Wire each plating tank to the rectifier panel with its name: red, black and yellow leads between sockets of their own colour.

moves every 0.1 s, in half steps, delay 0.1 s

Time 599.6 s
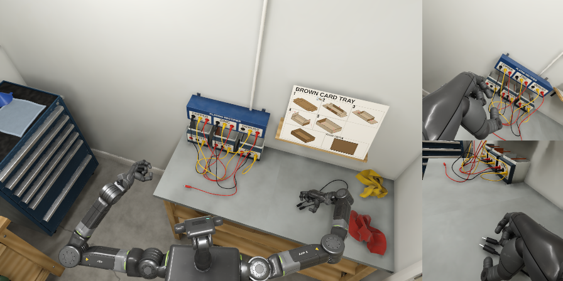C554 R617891423457587474448500586033t515514609i515580610m506544574r490540566l478539560e620837348 L425810428587542526529500404010t517471606i518435608m506457574r490460566l479461560e347835343

hold
R499498499
R493500501500500497500
R484504506503500492500
R470510514508500488500
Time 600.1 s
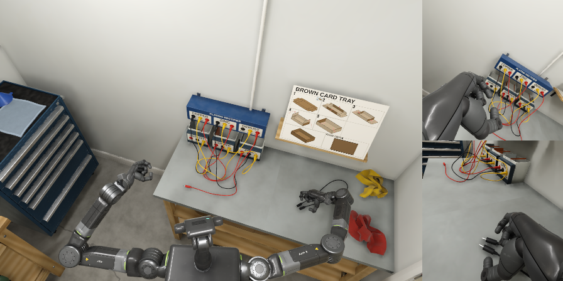C554 R617891423458587474448500586033t515514609i515580610m506544574r490540566l478539560e620837348 L425810428587542526529500404010t517471606i518435608m506457574r490460566l479461560e347835343

R458518519512500481500
R451522523514502477500
R448522525514502477500
R455522522512500481500
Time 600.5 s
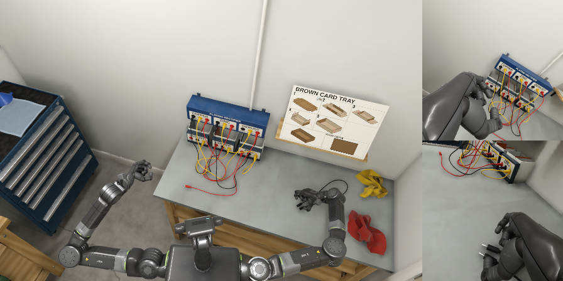C554 R610895427468593480449501586033t515514609i515580610m506544574r490540566l478539560e620837344 L425810428587542526529500404010t517471606i518435608m506457574r490460566l479461560e347835343

R471522513509500489500
R487522504
R497522500501500499500
R497518503
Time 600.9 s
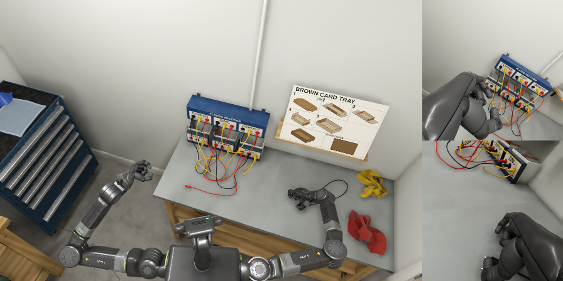C554 R604899430476596486449500586033t515514609i515580610m506544574r490540566l478539560e621838343 L425810428587542526529500404010t517471606i518435608m506457574r490460566l479461560e347835343

R494510511
R489504521
R487502525
R489500526
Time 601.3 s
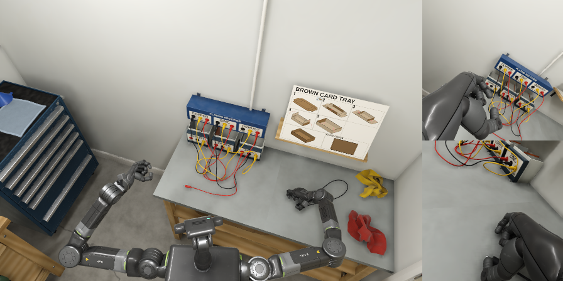C554 R603902432477596486449500586034t516514609i515580610m506544574r490540566l478539560e620838346 L425810428587542526529500404010t517471606i518435608m506457574r490460566l479461560e347835343

R487498528t499499500
R487498528e491492526
R487498525e491492526
R490498519
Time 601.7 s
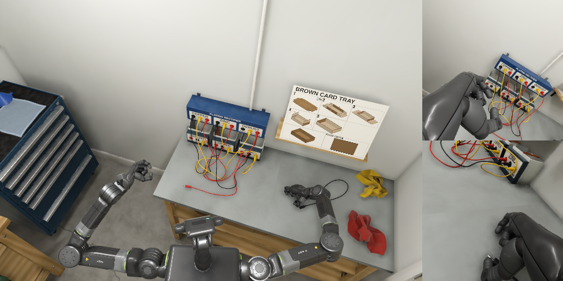C554 R601902437477596485449501586034t515513609i515580610m506544574r490540566l478539560e619837351 L425810428587542526529500404010t517471606i518435608m506457574r490460566l479461560e347835343

Rt500501500
hold
hold
hold
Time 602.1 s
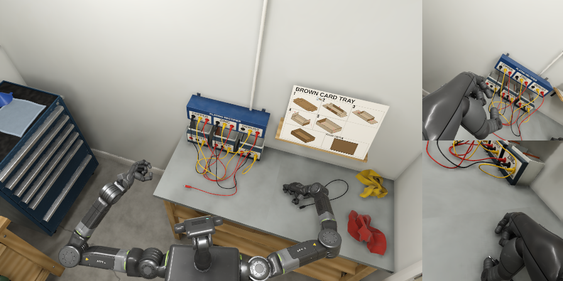C554 R599902440477596485449501586034t515513609i515580610m506544574r490540566l478539560e618837354 L425810428587542526529500404010t517471606i518435608m506457574r490460566l479461560e347835343

hold
hold
hold
hold
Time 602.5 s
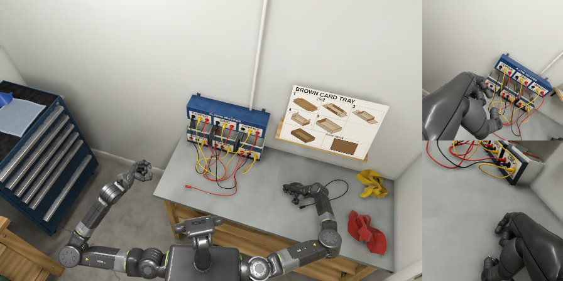C554 R599902440477596486449501586033t515514609i515580610m506544574r490540566l478539560e618837354 L425810428587542526529500404010t517471606i518435608m506457574r490460566l479461560e347835343

R501488499t502505497i501495497
R503478497t502511497i501489497
R506470495500502503500t502512498i502489498
R509470489498506504500t501511500i501490500
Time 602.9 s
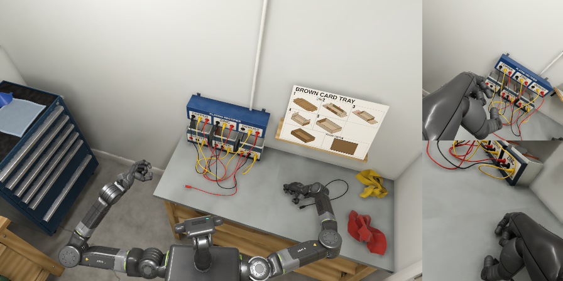C554 R600901440477596485449500586027t516518607i516575608m506544574r490540566l478539560e618836353 L425810428587542526529500404010t517471606i518435608m506457574r490460566l479461560e347835343

R519472483497516508500t500502499i501497499m500500499
R527474476495524512500t501510496i502489495m500500497r500500497l501501498
R533478471493530517500t500496500i500497500m499500500r500501500l501500500
R534480469493534519500t500500501m500500501r500500501
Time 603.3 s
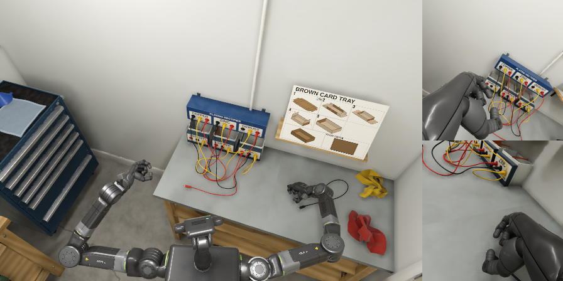C554 R603896437470595486457500590012t517528606i518566606m506544573r490540566l479539559e620836348 L425810428587542526529500404010t517471606i518435608m506457574r490460566l479461560e347835343

R537484469493536519500t500498502
R536486471493534519500t501508497i502492497m500500499r500500499l500500499
R528488477495526515500t500501500i500501500m500500501r500500499l499500500
R519490483497518511500t500500501m500500501r499500500l500500501
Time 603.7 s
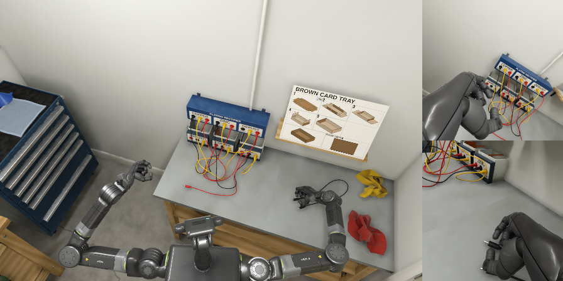C554 R609892431456589491479500598009t517529606i518563607m506543574r490540566l479539559e621838338 L425810428587542526529500404010t517471606i518435608m506457574r490460566l479461560e347835343

R509494492500510506500t500498502i499505502m500500501r500500501l500500501
hold
hold
hold
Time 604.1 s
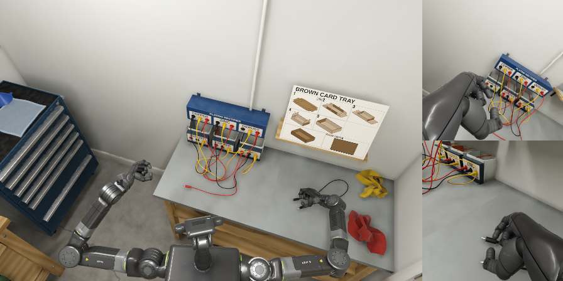C554 R612891429450587494487500599009t518530607i518564608m506543575r490540566l479539560e622839335 L425810428587542526529500404010t517471606i518435608m506457574r490460566l479461560e347835343

R498508507500498500500
R495516515500496500500
R491528529500492500500
R490534536500492500500
R491538532500492500500
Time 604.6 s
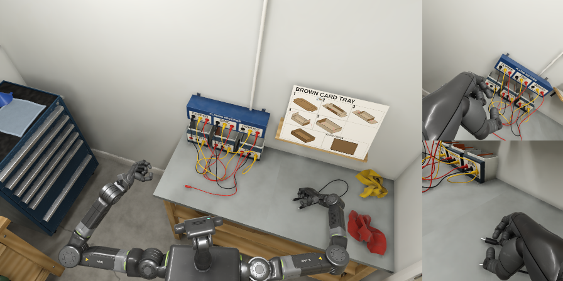C554 R611894432450587493485500599009t518530607i518564608m506543575r490540566l479539560e621838339 L425809428587542526529500404010t517471606i518435608m506457574r490460566l479461560e347835343

R492534521
R495528510500498500500
R497520503
R500516500
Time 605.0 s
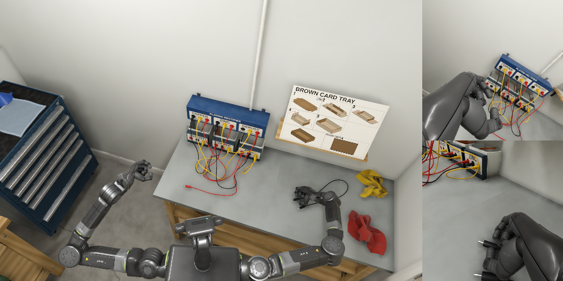C554 R610901437450586491481500598009t518530607i518564608m506543575r490540566l479539560e620839347 L425810428587542526529500404010t517471606i518435608m506457574r490460566l479461560e347835343

R500514500
R500508500
hold
Rt499499500
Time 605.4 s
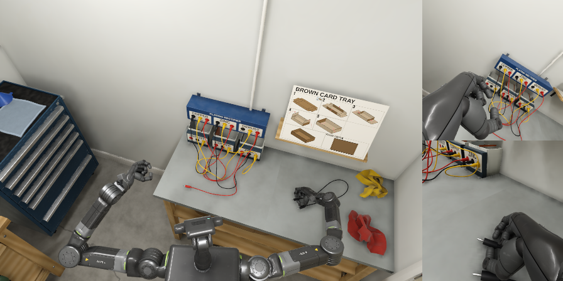C554 R610903437450586491481500598009t518530606i518564608m506543575r490540566l479539560e620840348 L425809428587542526529500404010t517471606i518435608m506457574r490460566l479461560e347835343

Ri499500500
Rt498499500
R500506497
hold
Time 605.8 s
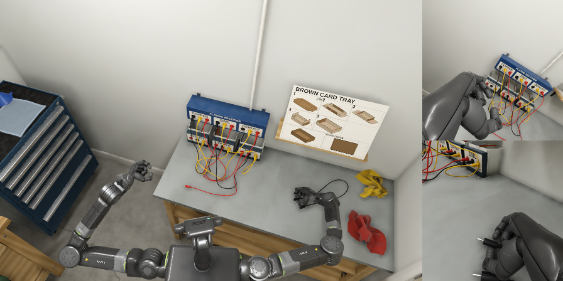C554 R610903437450586491481499598009t518529606i518564607m506543575r490540566l479539560e620840348 L425810428587542526529500404010t517471606i518435608m506457574r490460566l479461560e347835343

Ri499501501
Rt498500501
Rt499504501i500496501
hold
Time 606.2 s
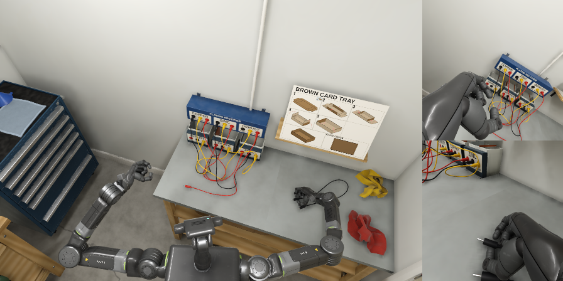C554 R610903437450586491481499598009t518529606i518564607m506543575r490540566l479539560e620840348 L425810428587542526529500404010t517471606i518435608m506457574r490460566l479461560e347835343

Rt500505500i501495500
Ri501495500
Ri500495500
Rt499498500i500498500
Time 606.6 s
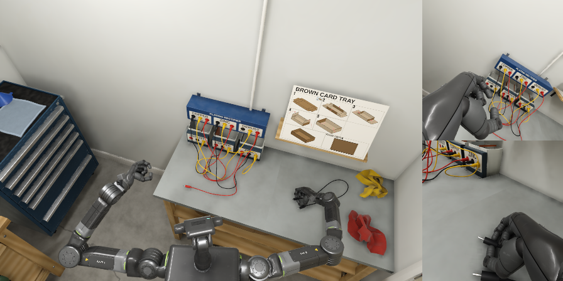C554 R610903437451586491481499598003t519533606i519559608m506543574r490540566l479539560e620840348 L425810428587542526529500404010t517471606i518435608m506457574r490460566l479461560e347835343

Rt499502498i500496498m500500499r500500499l500500499
Rt500508496i502492496m500500497r500500497l501500497
Rt500512495i502489494
Rm500500497r500500497
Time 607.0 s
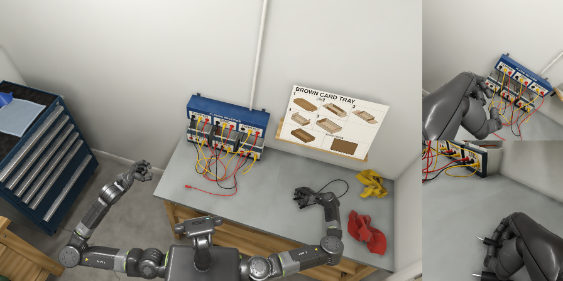C554 R610904437451586491481499598001t518534605i519557607m506543572r490540564l479539558e620840348 L425810428587542526529500404010t517471606i518435608m506457574r490460566l479461560e347835343

R500500497m500500497r500500497l501500497
R500492497i502490495m500500497
R500482497499500499500m500500497r500500497
R500472497t501509496i502491496m500500497r500500497l500500498
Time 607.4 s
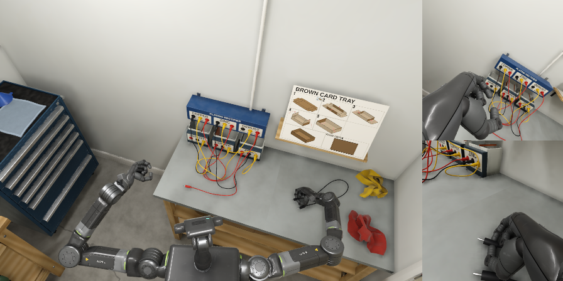C554 R610903437451586491481500598000t517535606i519557607m506543569r490540561l479539555e620840347 L425810428587542526529500404010t517471606i518435608m506457574r490460566l479461560e347835343

R499460499499502501500t501505498i501494498m500500497l500500498
R499448499498506504500t501504498i501495498m500500497r500501497l500500498
R499430499500516508500m500500497l500501498
R500416497498524513500m500501498
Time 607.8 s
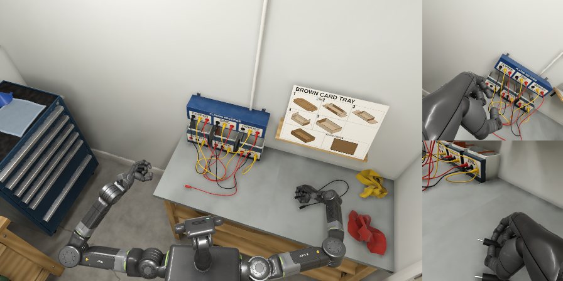C554 R610895437449586491484501599001t517534606i519557608m506543565r491540558l479539553e620839345 L425810428587542526529500404010t517471606i518435608m506457574r490460566l479461560e347835343

R499408496499530517500m500501498r499501499
R499404496500532518500
R499406496500534518500i500495497m500501499r499501499l500501499
R499404499500534518500
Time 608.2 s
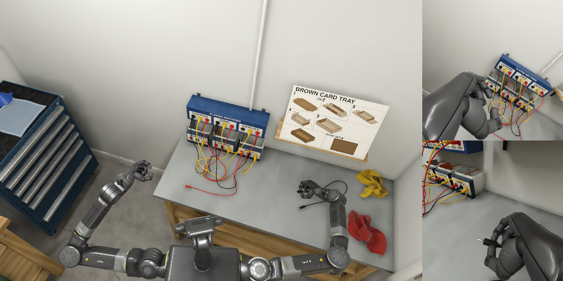C554 R609877436440580502504500600002t518534606i519557608m506544563r490541557l479540552e622838337 L425809428587542526529500404010t517471606i518435608m506457574r490460566l479461560e347835343

R499408499502532517500
R499412499503530516500r500502499l500501500
R497426497504526513500
R497444497502520511500
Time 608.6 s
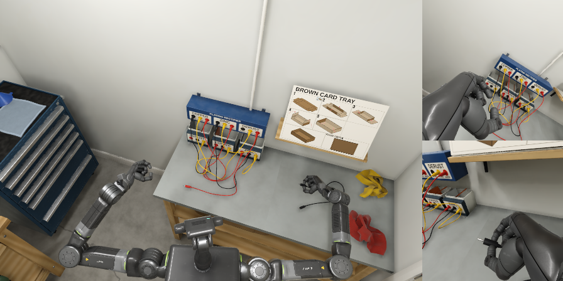C554 R609860436433573517525500597002t518534606i518557608m506545563r490543556l478542551e622838330 L425810428587542526529500404010t517471606i518435608m506457574r490460566l479461560e347835343

R499466499501512507500
R500484500
hold
hold
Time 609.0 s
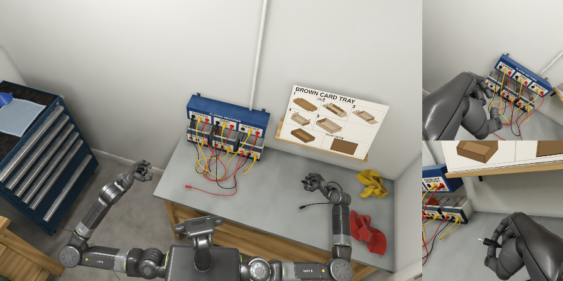C554 R609854436432570523532501595002t518534606i518557608m506545563r490543556l478542551e622839327 L425810428587542526529500404010t517471606i518435608m506457574r490460566l479461560e347835343

hold
hold
hold
R499500501
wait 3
R486496496500502500500t500506497i501493496
R470492497500504500500t500507497
R449484494500508500500
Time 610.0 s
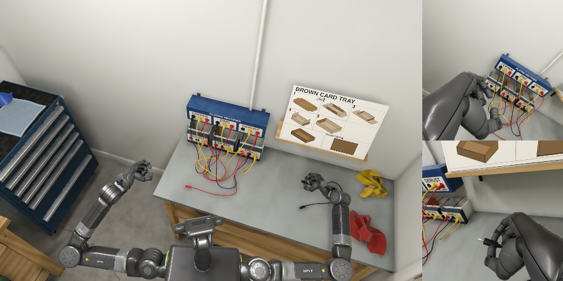C554 R608854436432570523532501595002t517534606i518557607m506545563r490543556l478542551e622839327 L425810428587542526529500404010t517471606i518435608m506457574r490460566l479461560e347835343

R431480492500510500500
R410474489500512500500
R393470489500514500500
R385468488501516501500i501492496
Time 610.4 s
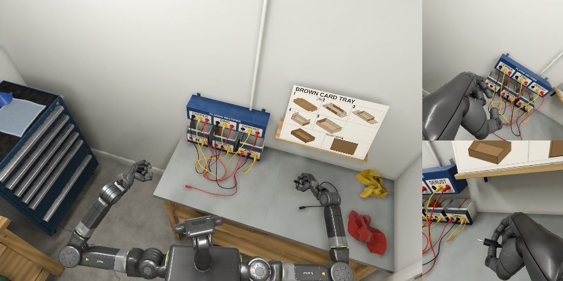C554 R596851435434570527538501592002t517534606i519557607m506545563r490543556l478542551e622840324 L425810428587542526529500404010t517471606i518435608m506457574r490460566l479461560e347835343

R383468487501518501500t501509496i502490495
R397472487501516501500t502511494i503489493
R416476490500512500500t502513493i503488492
R439482495500508500500t503515492i501487492
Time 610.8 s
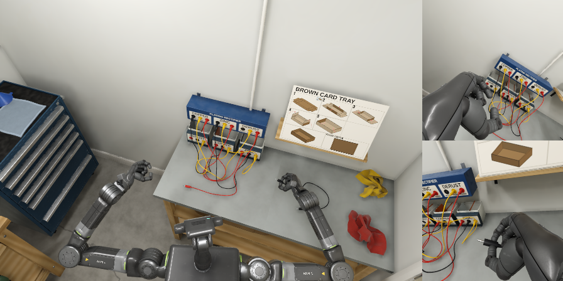C554 R574845433437570535548500588001t516534606i521556607m506545563r490543556l478542551e622839326 L425810428587542526529500404010t517471606i518435608m506457574r490460566l479461560e347835343

R459488496500506500500t503510495i496492496
R477494499t503508496i501492496
Rt502507497i501494497
R500498500
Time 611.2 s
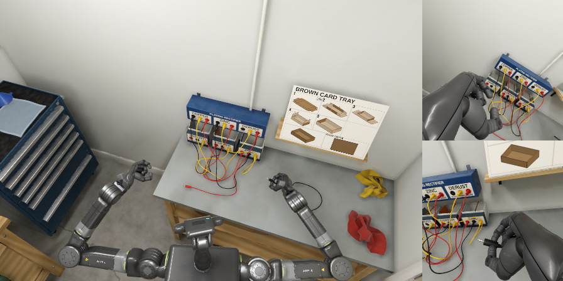C554 R565843432439570538552499585001t517535606i519556607m506545563r490543556l478542551e622837330 L425810428587542526529500404010t517471606i518435608m506457574r490460566l479461560e347835343

hold
hold
hold
hold
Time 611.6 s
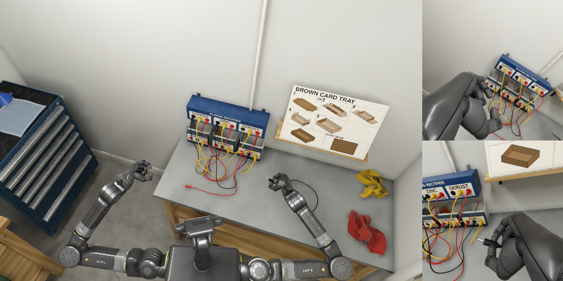C554 R565843432439570538552500585002t517534606i519556607m506545563r490543556l478542551e622837330 L425810428587542526529500404010t517471606i518435608m506457574r490460566l479461560e347835343

hold
hold
B501502500
B502508500
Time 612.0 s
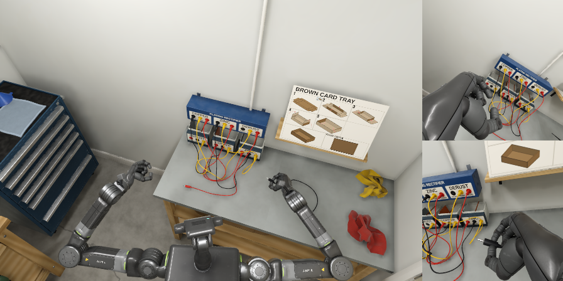C554 R565843432439570538552500585002t517534606i519556607m506545563r490543556l478542551e622837330 L425810428587542526529500404010t517471606i518435608m506457574r490460566l479461560e347835343

B504516500
B506525500
R491496502 B509533500
B511541499
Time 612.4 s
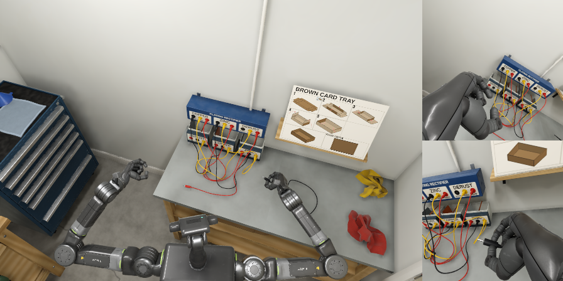C554 R558843434439569538552500585002t517534606i519556607m506545563r490543556l478542551e616837332 L418809430587542526529500404010t517471606i518435608m506457574r490460566l479461560e341835344

B512547499
B513554499
B515559499
B516564499
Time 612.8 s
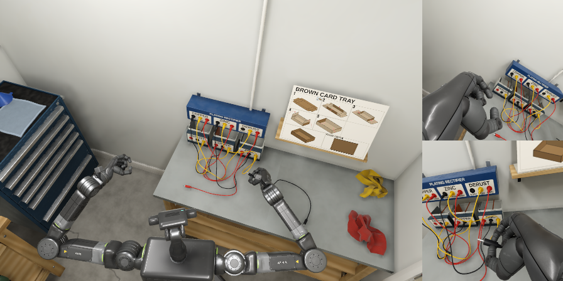C554 R538843441439569538552500585002t517534606i519556607m506545563r490543556l478542551e597837338 L397809437587542526528500404010t517471606i518435608m506457574r490460566l479461560e322835351

B517567499
B518569500
B518569499
B517569499
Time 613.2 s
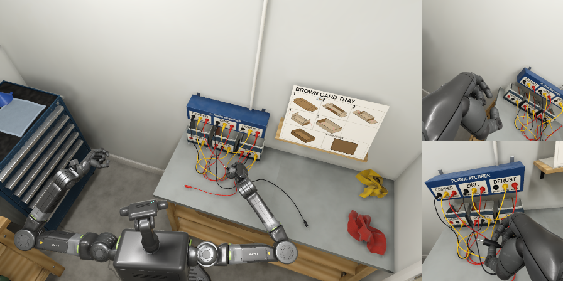C554 R510843450439570538552500585002t517534606i519556607m506545563r490543556l478542551e570837346 L369810446587542526528500404010t517471606i518435608m506457574r490460566l479461560e295835360

B517568499
B517566499
B516562499
B515559499
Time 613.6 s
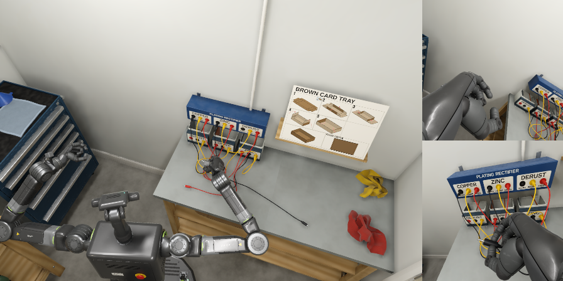C554 R482843458439570538553500585002t517534606i519556607m506545563r490543556l478542551e541837355 L341810455587542525528500404010t517471606i518435608m506457574r490460566l479461560e267835369

R503500500 B514553500
B512547500
B510541500
B508533499
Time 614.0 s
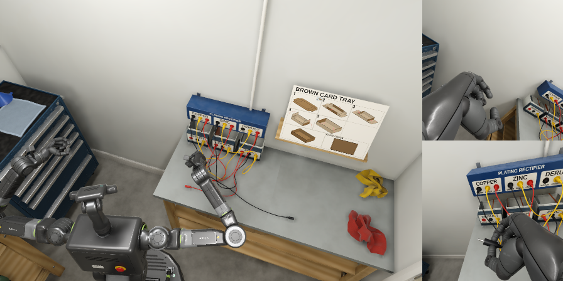C554 R460843465439570538553500585002t517534606i519556607m506545563r490543556l478542551e518837362 L319810462587542525528500404010t517471606i518435608m506457574r490460566l479461560e244835377

B507525499
B504517500
B502508500
hold
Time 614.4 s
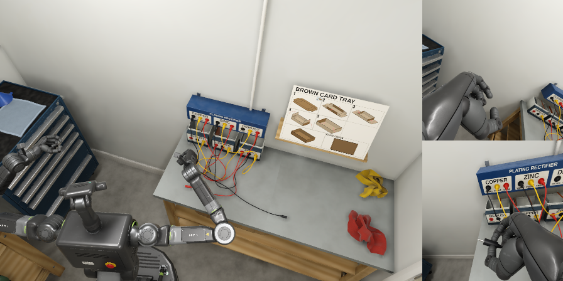C554 R451843468439570538553500585002t517534606i519556607m506545563r490543556l478542551e507837365 L310810465587542525528500404010t517471606i518435608m506457574r490460566l479461560e233835381

hold
hold
hold
hold
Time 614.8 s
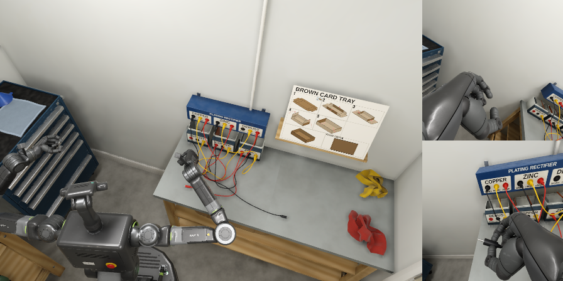C554 R452843468439570538553500585002t517534606i519556607m506545563r490543556l478542551e507837365 L311809465587542525528500404010t517471606i518435608m506457574r490460566l479461560e232835381

hold
hold
hold
R490506501499506499500
R476518503497514497500
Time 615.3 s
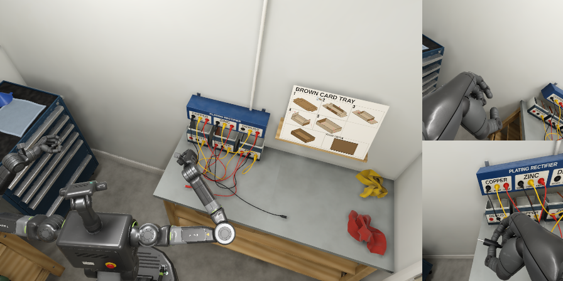C554 R451843468439570538553500585002t517534606i519556607m506545563r490543556l478542551e507837365 L310810465587542525528500404010t517471606i518435608m506457574r490460566l479461560e232835381

R453534507495526494500
R436548512492536491500
R417562518491548490500t501508495i501493496
R409572528489558491500
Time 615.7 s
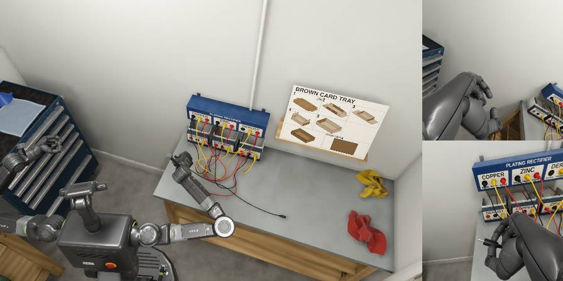C554 R444849469448573544565500576002t517534606i519556607m506545563r490543556l478542551e506834374 L311809465587542525528500404010t517471606i518435608m506457574r490460566l479461560e232835381

R419578551489562491500t502510494i502491495e411462701
R441580575486562491500t502512494i502490495e394478687
R468578599488560492500t502510494e388494654
R491574610488554495500t501509495i501492496
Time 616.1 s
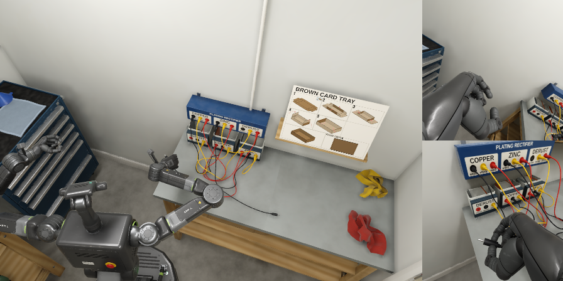C554 R430864479472579554589500545001t517535606i519556607m506545563r490543556l478542551e492828409 L310810465587542525528500404010t517471606i518435608m506457574r490460566l479461560e232835381

R511564620489548497500i501491496
R525560620490542498500t502511494i502490494
R536554615492538500500t502513493i502488493e423526558
R542550607492536500500t502515492i503487492e425520548
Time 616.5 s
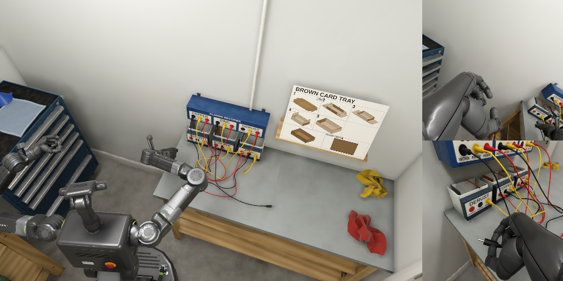C554 R431878502493584553599500513001t517535606i519556608m506545563r490543556l478542551e474832429 L310810465587542525528500404010t517471606i518435608m506457574r490460566l479461560e232835381

R552544593493536501500t502516491i502485491
R559540578493534501500
R568532555493532501500t504516491
R573524531494528503500
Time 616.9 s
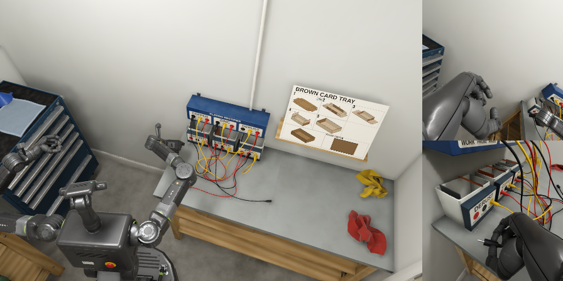C554 R440887520506587548599499489001t516535606i519556607m506545563r490543556l478542551e459837438 L310810465587542525528500404010t517471606i518435608m506457574r490460566l479461560e232835381

R573516507497522503500
R571510490497516503500t503514492i502487493
R568504482497514500500t502510495i501492496
R563504481497514500500t502507496i500494497e523498490
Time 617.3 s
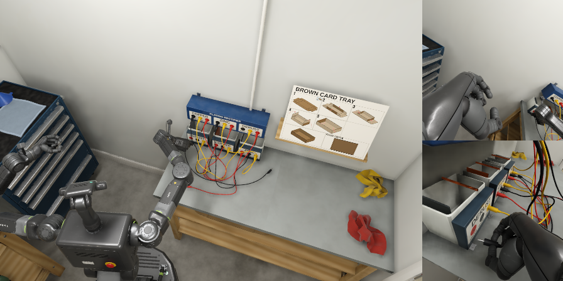C554 R454891523512589544596500474001t516535606i519556607m506545563r490543556l478542551e457840439 L310810465587542525528500404010t517471606i518435608m506457574r490460566l479461560e232835381

R552504483499512501500
R539502487499510501500i501494497
R523500493
Rt501508497i501492496
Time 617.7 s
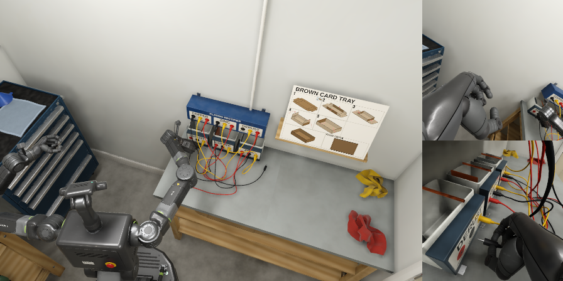C554 R464893520515590541594500466001t517535606i518557608m506545563r490543556l478542551e462840437 L310810465587542525528500404010t517471606i518435608m506457574r490460566l479461560e232835381

R503498497
hold
hold
R503498503
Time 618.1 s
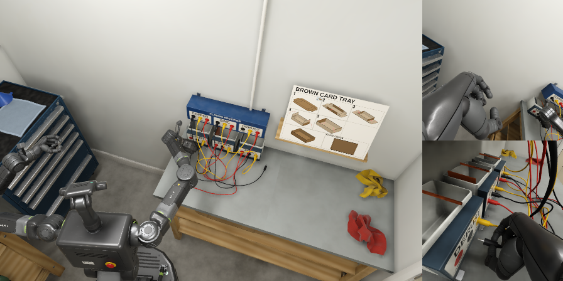C554 R466893520516590541594500465002t517534606i518557608m506545563r490543556l478542551e462840437 L310810465587542525528500404010t517471606i518435608m506457574r490460566l479461560e232835381

R507498507499500501500
R508498512
R508498512
R506498513
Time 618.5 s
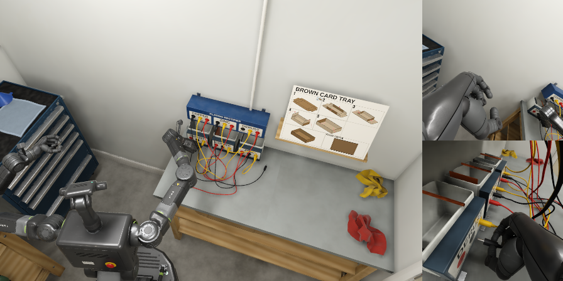C554 R466893521515590540594500465002t517534606i518557608m506545563r490543556l478542551e461840438 L310810465587542525528500404010t517471606i518435608m506457574r490460566l479461560e232835381

R505498512
R504496510
R504496507
R504496504
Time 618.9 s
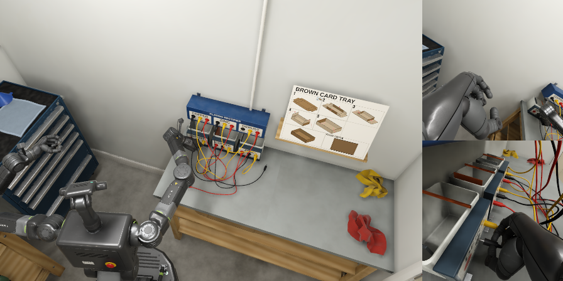C554 R467893524515590540594500465002t517534606i518557608m506545563r490543556l478542551e458841439 L310810465587542525528500404010t517471606i518435608m506457574r490460566l479461560e232835381

Rt502509496i502491496
Rt502511494i502489494
Rt503512493i503488493
Rt503514493i503487492
